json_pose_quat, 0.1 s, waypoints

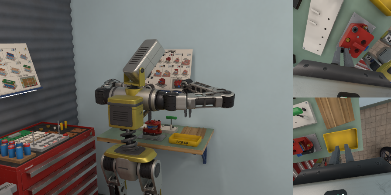R 322 -237 181, 14 0 -99, 5 -100 0, 17. L 365 49 125, 0 0 -100, -96 -29 0, 11. Base. Camera -1371 -723 651, 89 41 -20, 41 -91 -1
{"right": {"position": [0.322, -0.237, 0.181], "rotation": [0.001, -0.997, -0.023, -0.070], "gripper": 0.017}, "left": {"position": [0.365, 0.049, 0.125], "rotation": [0.001, -0.804, 0.595, 0.001], "gripper": 0.011}, "base": [0.000, 0.000, 0.000]}

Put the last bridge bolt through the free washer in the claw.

{"right": {"position": [0.321, -0.237, 0.181]}, "left": {"position": [0.363, 0.048, 0.125], "rotation": [0.000, -0.806, 0.592, 0.002], "gripper": 0.021}, "base": [0.000, 0.000, -0.001]}
